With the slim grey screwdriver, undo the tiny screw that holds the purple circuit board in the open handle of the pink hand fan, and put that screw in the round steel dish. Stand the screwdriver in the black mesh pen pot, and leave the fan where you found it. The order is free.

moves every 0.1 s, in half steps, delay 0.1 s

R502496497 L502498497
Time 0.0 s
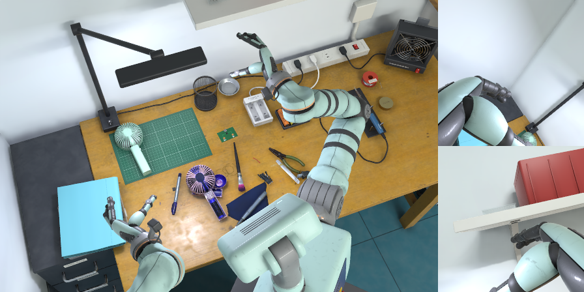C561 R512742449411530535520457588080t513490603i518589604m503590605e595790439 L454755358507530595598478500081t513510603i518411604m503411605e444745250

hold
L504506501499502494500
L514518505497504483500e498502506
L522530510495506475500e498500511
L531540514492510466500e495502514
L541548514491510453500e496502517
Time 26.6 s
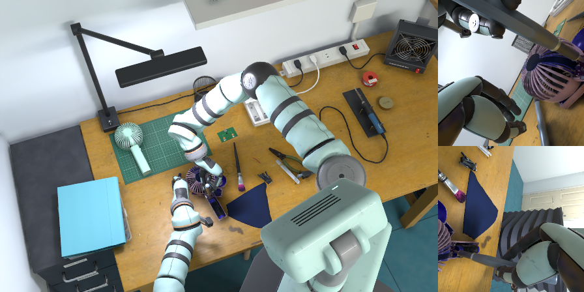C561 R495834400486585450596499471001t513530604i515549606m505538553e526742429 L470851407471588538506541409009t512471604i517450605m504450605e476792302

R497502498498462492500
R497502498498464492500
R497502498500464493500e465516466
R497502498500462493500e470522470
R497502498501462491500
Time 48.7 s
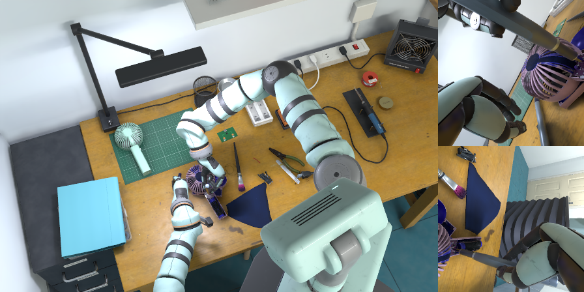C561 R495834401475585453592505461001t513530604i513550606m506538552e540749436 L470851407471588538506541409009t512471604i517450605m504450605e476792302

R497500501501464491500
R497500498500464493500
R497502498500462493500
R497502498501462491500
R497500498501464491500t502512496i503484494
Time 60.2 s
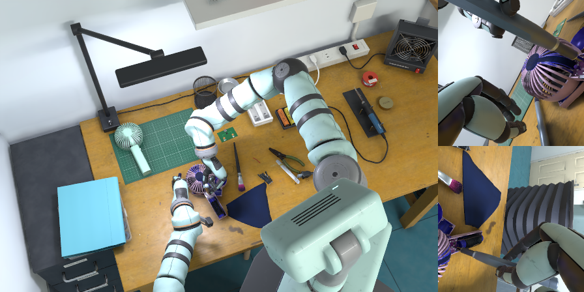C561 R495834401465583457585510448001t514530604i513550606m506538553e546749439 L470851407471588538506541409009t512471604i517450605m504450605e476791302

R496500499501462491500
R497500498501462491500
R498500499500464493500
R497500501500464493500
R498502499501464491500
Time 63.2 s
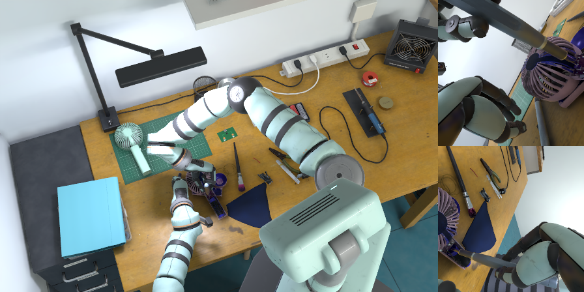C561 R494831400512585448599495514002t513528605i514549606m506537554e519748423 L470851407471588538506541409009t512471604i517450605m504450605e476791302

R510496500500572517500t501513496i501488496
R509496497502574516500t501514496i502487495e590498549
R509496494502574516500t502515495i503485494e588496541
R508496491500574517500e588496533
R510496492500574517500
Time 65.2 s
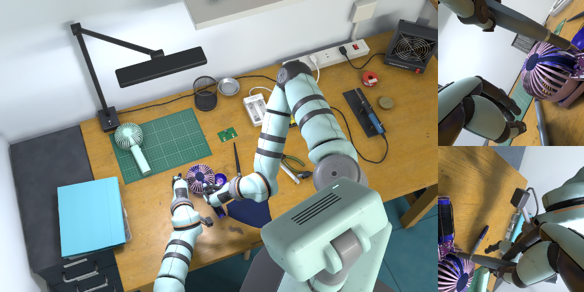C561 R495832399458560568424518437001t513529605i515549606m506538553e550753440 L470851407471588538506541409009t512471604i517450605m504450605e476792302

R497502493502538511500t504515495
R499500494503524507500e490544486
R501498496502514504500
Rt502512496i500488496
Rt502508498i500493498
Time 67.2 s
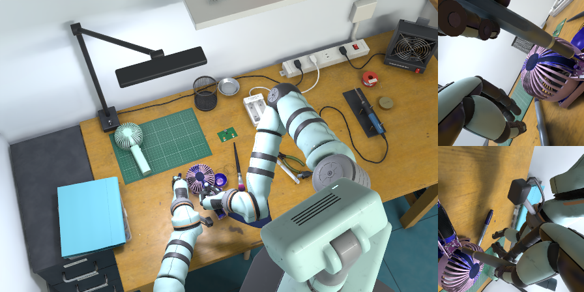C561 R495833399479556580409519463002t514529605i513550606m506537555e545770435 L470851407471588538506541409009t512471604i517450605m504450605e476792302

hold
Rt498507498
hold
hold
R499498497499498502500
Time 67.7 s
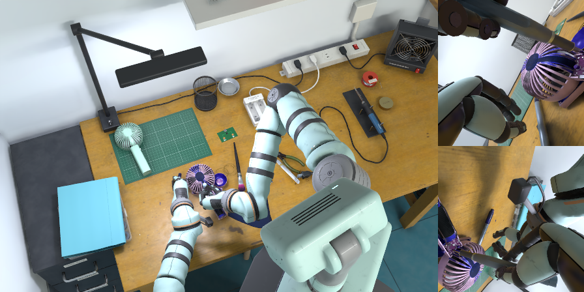C561 R495833399481556581409520464002t512529605i513550606m506537555e545770435 L470851407471588538506541409009t512471604i517450605m504450605e476792302

R499500497498498503500
R501500498
R503502499
R503502499
R501502498t502507498
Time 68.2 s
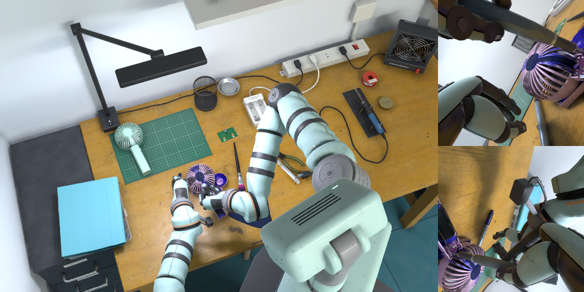C561 R495834399479556580409518463002t512529605i513550606m506537555e546770435 L470851407471588538506541409009t512471604i517450605m504450605e476792302

hold
hold
hold
R502494497
R501490496
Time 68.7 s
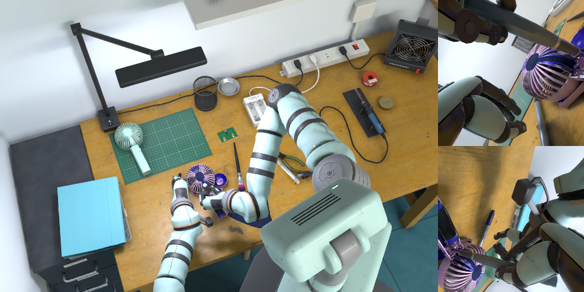C561 R495835399479556580409518463002t513529605i513550606m506537555e546770435 L470851407471588538506541409009t512471604i517450605m504450605e476792302

R501488496
R501488496
hold
hold
R501496498
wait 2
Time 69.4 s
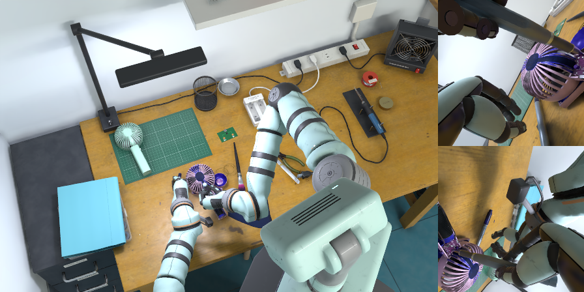C561 R495833399479556580409518463002t513529605i513550606m506537555e546770435 L470851407471588538506541409009t512471604i517450605m504450605e476792302

R502498497498498503500
R502498497494494505500
R504498498494494505500e505484506
R503498499496494507500
R503498499
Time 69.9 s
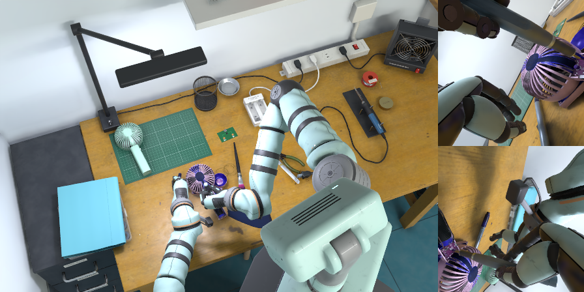C561 R495833399474558577410513459002t513529605i513550606m506537555e547768436 L470851407471588538506541409009t512471604i517450605m504450605e476792302

hold
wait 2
R499498497
R499498497502502501500
R501500498t500507498
R501502498
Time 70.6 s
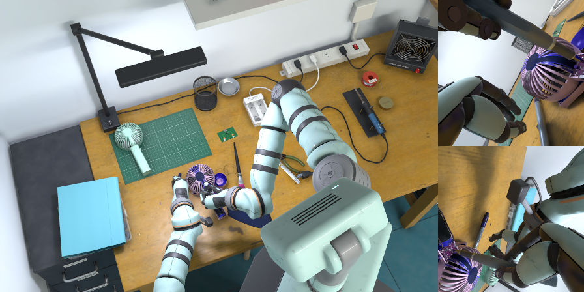C561 R495834399473558577410512459002t513529605i513550606m506537555e548768436 L470851407471588538506541409009t512471604i517450605m504450605e476792302

R501502498
R501502498
hold
Ri502491497
Rt502509497i502489496m500500499
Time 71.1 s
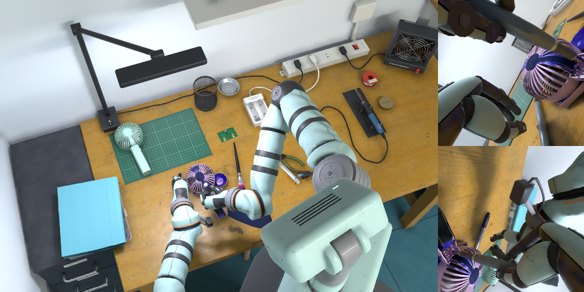C561 R495835399473558577410512459002t512529605i513550606m506537555e548769436 L470851407471588538506541409009t512471604i517450605m504450605e476791302

Rt502510497i502488496
Rt502512496i502487495m500500498
Rt502513496i502486495
Rt502515495i502485494
hold
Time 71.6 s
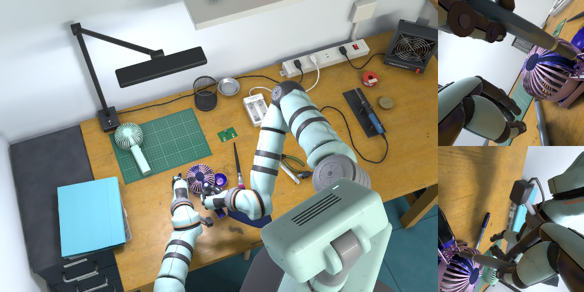C561 R495835399473558577410512459001t512529605i513549606m506538553e548769436 L470851407471588538506541409009t512471604i517450605m504450605e476791302

Ri503485494
hold
hold
hold
hold
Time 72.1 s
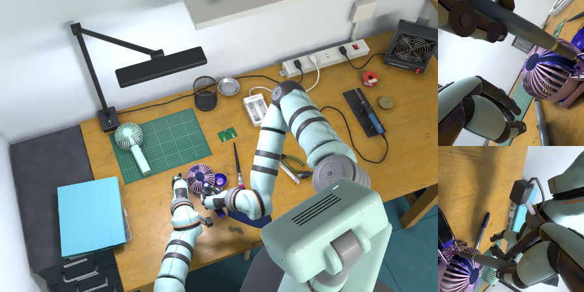C561 R495835399473558577410512459001t512529605i514549606m506537553e548769436 L470851407471588538506541409009t512471604i517450605m504450605e476791302

hold
R502500501499492497500
R503500502501484496500
R503500502500474493500t504515495
R503500502498466492500e504444512
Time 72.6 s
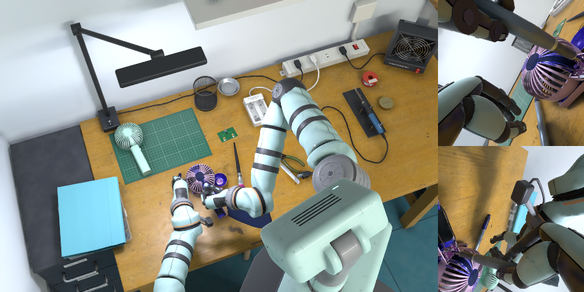C561 R495835399469558575412513454001t512529605i514548606m506537553e548766437 L470851407471588538506541409009t512471604i517450605m504450605e476791302

R506498502498464492500
R505500503500464490500
R505500503500464490500
R505498503498464492500
R502500504498464492500
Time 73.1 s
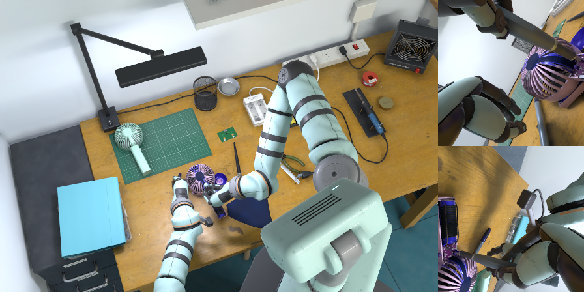C561 R495835400450562561433518428001t512529605i514548606m506537553e551752440 L470851407471588538506541409009t512471604i517450605m504450605e476792302

R502500504500464490500e521468505
R504500505500462490500
R502498504500462490500
R502498504500464490500
R502500504498464492500
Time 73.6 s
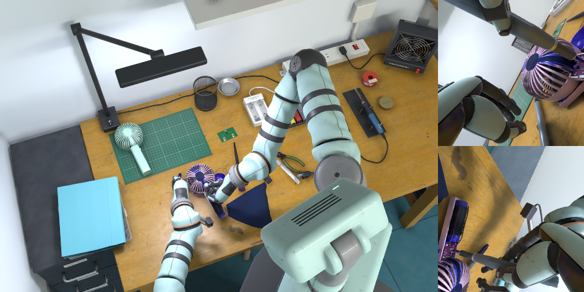C561 R495834400438567541464522409001t513529605i514548606m506537553e557742441 L470851407471588538506541409009t512471604i517450605m504450605e476792302

R501500503498464492500
R501500503500464490500
R501498503500462490500
R501500506500462490500
R501500506498464492500
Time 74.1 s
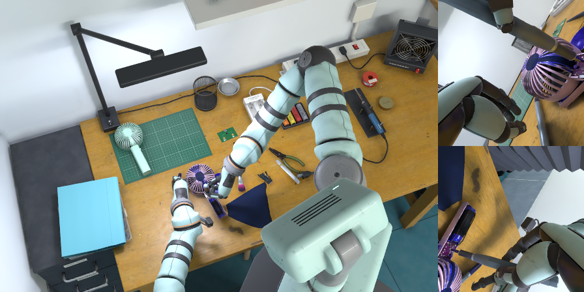C561 R495834400433572517499522402001t513529605i514548606m506537553e562741442 L470851407471588538506541409009t512471604i517450605m504450605e476792302

R501498506498464492500t504515495i501486495
R499500504500464493500
R496500502500464493500
R499500502500464490500
R499500502500464490500
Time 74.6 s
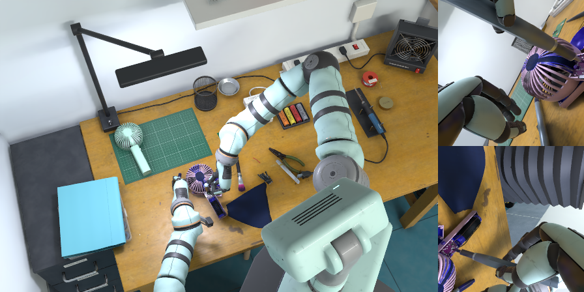C561 R495834401437577493534520408001t513529604i513549606m506537553e564747442 L470851407471588538506541409009t512471604i517450605m504450605e476792302

R499498502500464493500
R499500502500464493500
R498500503500462490500
R496500502500462490500
R497500501500464493500
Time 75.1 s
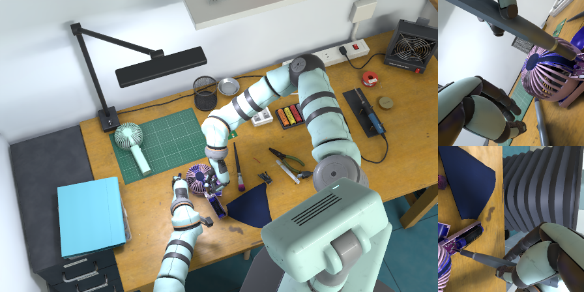C561 R495834401450582472564514425001t513530604i513549606m506537553e555748441 L470851407471588538506541409009t512471604i517450605m504450605e476792302

R497500501500464493500
R497500501501464491500
R497500501501464491500
R498500499500462490500
R496500499498462492500
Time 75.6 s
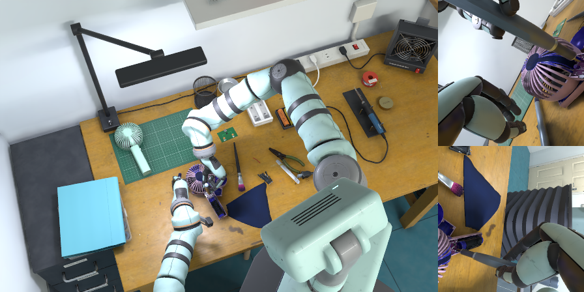C561 R495834401468585457587508451001t513530604i513549606m506537553e543749438 L470851407471588538506541409009t512471604i517450605m504450605e476792302

R496500499500464493500
R498500499501464491500
R498500499501462491500
R497502498501462491500
R497500498500464493500
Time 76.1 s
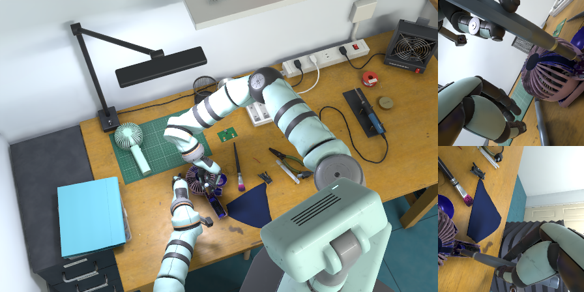C561 R495834401492585449599500484001t513530604i513549606m506537553e530750432 L470851407471588538506541409009t512471604i517450605m504450605e476792302

R497500498500464493500
R498502499501462491500
R497500498501462491500
R497500498500464493500
R497502498500464493500t502513495i503485494
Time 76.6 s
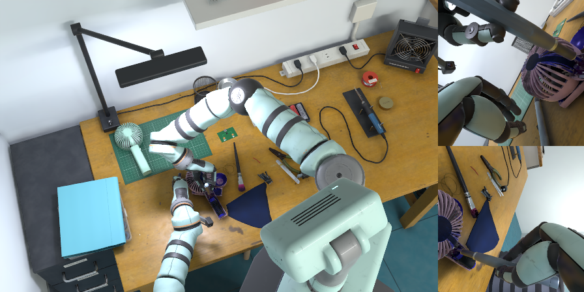C561 R494834401516585449598492519001t513530604i513549606m506537553e518750423 L470851407471588538506541409009t512471604i517450605m504450605e476792302

R499502497502470494500
R499500497501478496500
R501496498
R502492497500496500500
R503486495
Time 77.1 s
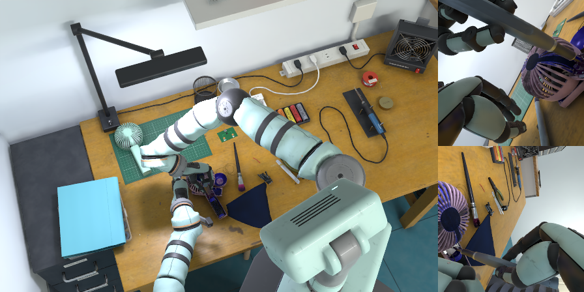C561 R494834401532583454591488540001t514529604i514549606m506537553e512750416 L470851407471588538506541409009t512471604i517450605m504450605e476792302

R502482494t501510497i501489496
R501486496t500506499i500493498
R501492496m500500501
Rt500507498
Rt500508498
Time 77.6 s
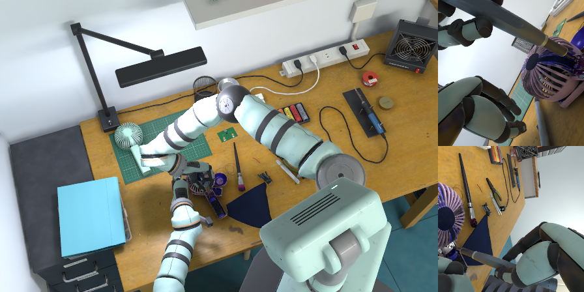C561 R494832400532583454590488541002t514528605i513549606m506537553e512748417 L470851407471588538506541409009t512471604i517450605m504450605e476792302

hold
hold
hold
hold
R504494498501512503500
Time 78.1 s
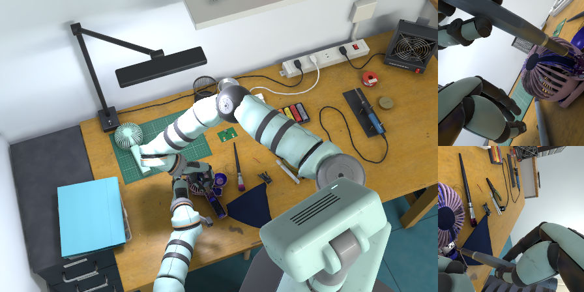C561 R494832400532583454590488541002t514528605i513549606m506537554e512748417 L470851407471588538506541409009t512471604i517450605m504450605e476792302

R504492498501528506500
R507494500502548511500i501491497m500500501
R510496500502566516500t500509497i501490496
R510496500502572516500t500511497i502489496m499500500
R511496498502572516500t500512496i502488496m500500499
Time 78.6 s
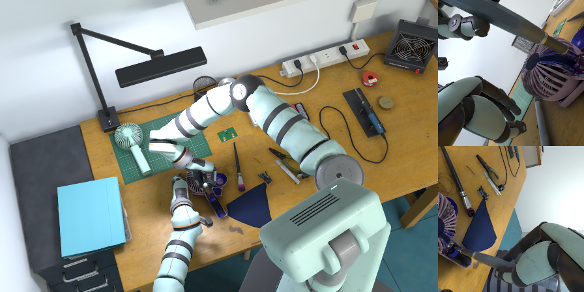C561 R494831400508585449600495507002t513528605i513549606m506537554e523748427 L470851407471588538506541409009t512471604i517450605m504450605e476792302

R509496497500574517500t501514495i502487495
R509496494500574517500t502515495i503485495e592494543
R509496494500574517500i503485494e590492535
R507496493500574517500
R507496493500574517500
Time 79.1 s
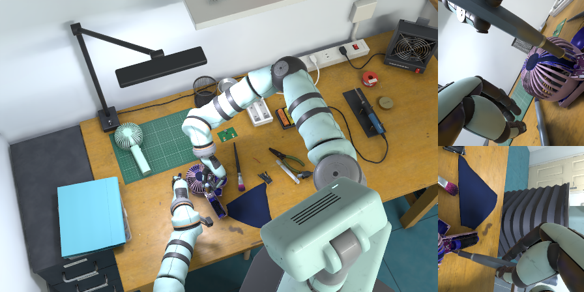C561 R495831400461584462580511442001t513529605i515549606m506537553e548747439 L470851407471588538506541409009t512471604i517450605m504450605e476792302

R507496493500574517500
R506498492503572517500
R504498491503570517500
R502498489502562516500
R502496487498550513500
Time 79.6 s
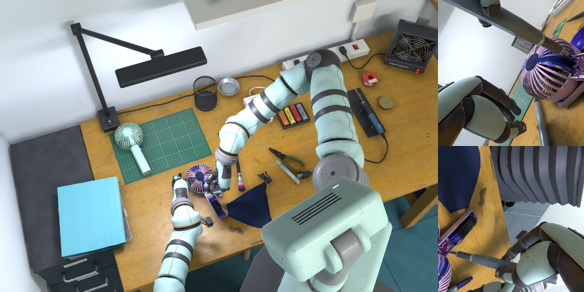C561 R495831400436576502522521405001t513529605i515548606m506537553e566744442 L470851407471588538506541409009t512471604i517450605m504450605e476792302

R502494487498544511500e434444487 Le502500504
R499494487501552513500e437472489
R498498492504564515500e469520496
R502500494504570515500e494558505
R504500493504572515500
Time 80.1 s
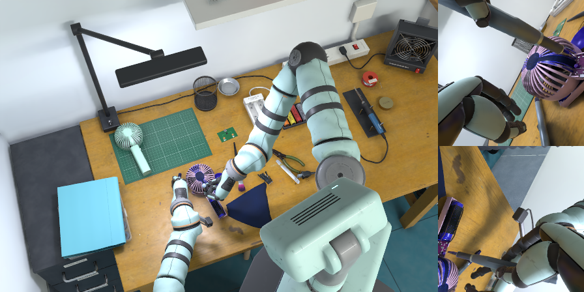C561 R494831399437568537469521407001t513529605i515548606m506537553e555737440 L470851407471588538506541409009t512471604i517450605m504450605e476791302

R503500492503570517500
R497502491503564517500
R496502492503554514500
R497502493502544511500
R497500493502530508500
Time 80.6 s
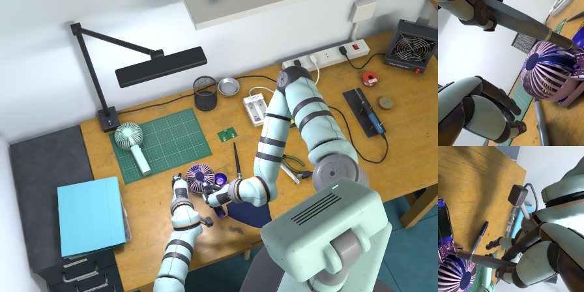C561 R495832399463560571418515444001t513529605i515548606m506537553e550760439 L470851407471588538506541409009t512471604i517450605m504450605e476792302

R499498494501518506500t504515495
R501498496502510504500t503512496i500489496m500501499e493518493
Rt503508498i499493498
Rm499500500
Rt501507498i501493498m500499501
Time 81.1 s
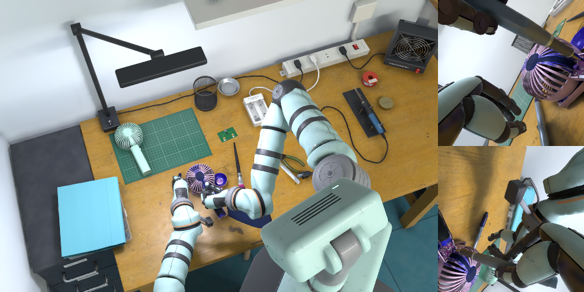C561 R495833399473558577410513459002t514529605i513549606m506538553e548768436 L470851407471588538506541409009t512471604i517450605m504450605e476792302

Rm500499502
hold
hold
hold
hold
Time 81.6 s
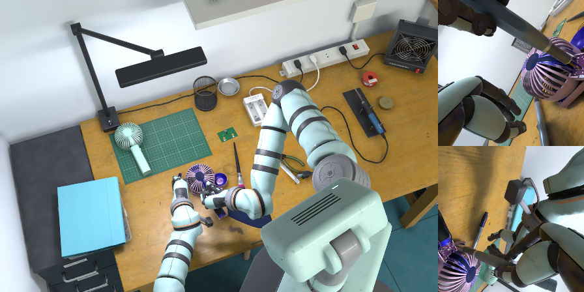C561 R495833399473558577410512459002t515529605i513550606m506537554e548768436 L470851407471588538506541409009t512471604i517450605m504450605e476792302

hold
Rt499507498
hold
hold
hold
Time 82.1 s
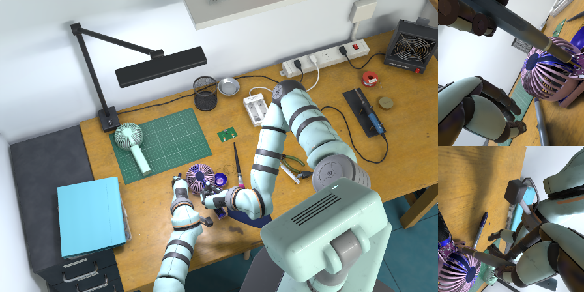C561 R495833399473558577410512459002t514529605i513550606m506537554e548768436 L470851407471588538506541409009t512471604i517450605m504450605e476792302

R501498498501502498500
R498498499503504495500
R498498499504506493500
R499498497504506493500
R499500497506506495500
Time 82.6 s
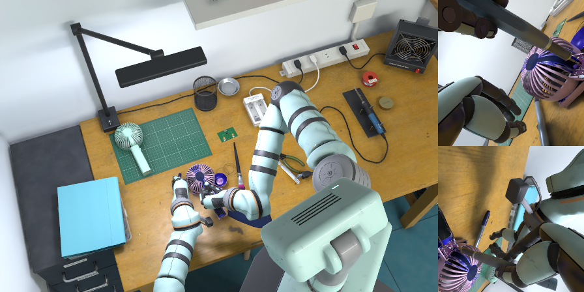C561 R495833399477557579409516462002t514529605i513550606m506537554e547769436 L470851407471588538506541409009t512471604i517450605m504450605e476792302

R499498497506504495500
Rt498507498i501492497
hold
hold
hold
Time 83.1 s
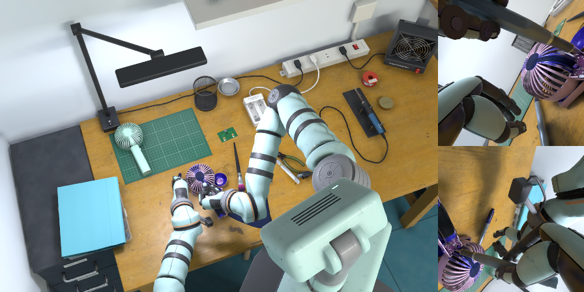C561 R494833399481555581409521465002t512529605i513549606m506537554e545771435 L470851407471588538506541409009t512471604i517450605m504450605e476792302

hold
hold
hold
Rt502507498
hold
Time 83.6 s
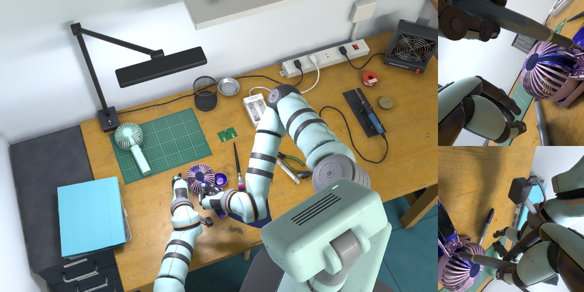C561 R494833399481555581409521465002t512529605i513549606m506537554e545771435 L470851407471588538506541409009t512471604i517450605m504450605e476792302

hold
hold
hold
hold
hold
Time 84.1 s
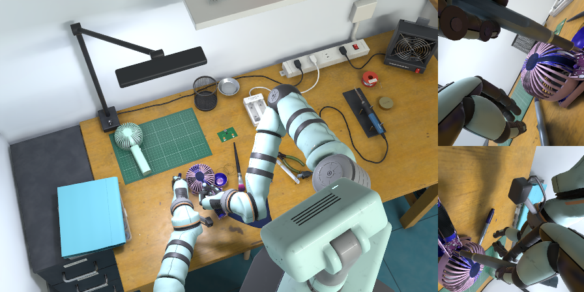C561 R494833399481555581409521465002t513528605i513549606m506537554e545771435 L470851407471588538506541409009t512471604i517450605m504450605e476792302

hold
hold
hold
hold
hold
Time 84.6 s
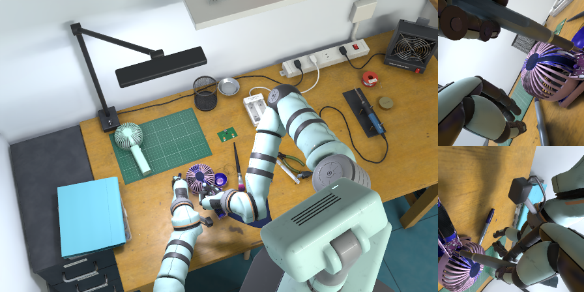C561 R494833399481555581409521465002t513528605i513549606m506537554e545771435 L470851407471588538506541409009t512471604i517450605m504450605e476792302

hold
hold
R501496498497500501500
R501496498493498503500
R503496499492496504500
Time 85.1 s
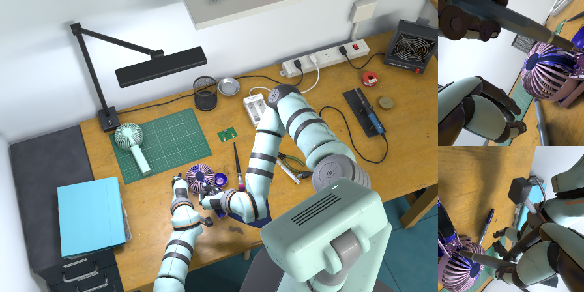C561 R495833399481556581409520465002t513528605i513549606m506537554e546770435 L470851407471588538506541409009t512471604i517450605m504450605e476792302

R504496498491496503500
R502496497491498503500
R501496498493498503500
R501496498496498502500
hold
